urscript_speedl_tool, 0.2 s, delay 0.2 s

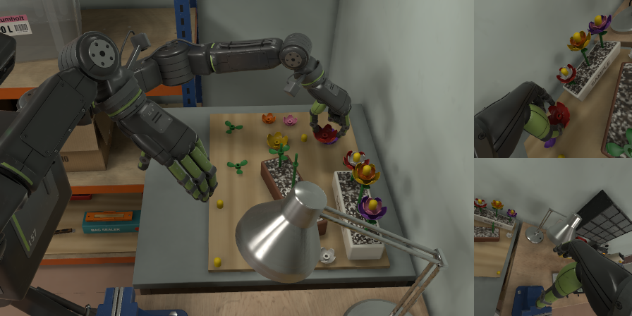R -95 602 577, 1 100 0, 93 0 -37, 96, tips 15 -12 123, 21 106 124, 4 106 125, -13 107 122, -28 104 102. L 223 860 966, -1 100 1, -95 -2 32, 27, tips 15 -16 124, 15 -73 125, 7 -44 67, -10 -42 59, -22 -40 54. Base. Camera 998, 0 70 71, 100 0 0

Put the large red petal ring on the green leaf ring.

speedl(in_tool([0.000, 0.002, 0.001, 0.00, 0.00, 0.00]), a=5) # right
rq_move(0) # right
set_thumb([0.000, 0.000, 0.000]) # right
set_index([0.000, 0.000, 0.000]) # right
set_middle([0.000, 0.000, 0.000]) # right
set_ring([0.000, 0.000, 0.000]) # right
set_little([0.000, 0.000, 0.000]) # right
speedl(in_tool([0.104, 0.126, -0.141, -0.07, -0.03, -0.09]), a=5) # left
rq_move(222) # left
set_thumb([0.000, 0.000, 0.000]) # left
set_index([0.000, 0.000, 0.000]) # left
set_middle([0.000, 0.000, 0.000]) # left
set_ring([0.000, 0.000, 0.000]) # left
set_little([0.000, 0.000, 0.000]) # left
set_base([0.000, 0.000, 0.00])
